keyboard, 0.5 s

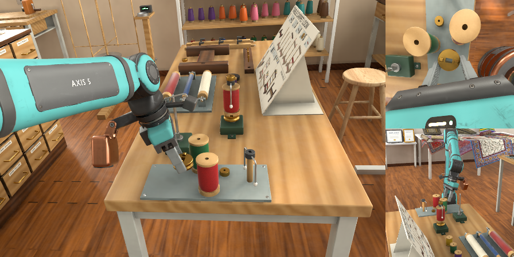R -68 435 608, 30 95 5, 15 0 -99, 47. Camera 512, -4 50 86, 100 8 0

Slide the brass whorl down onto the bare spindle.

> a6 r88 w53 q2 x10
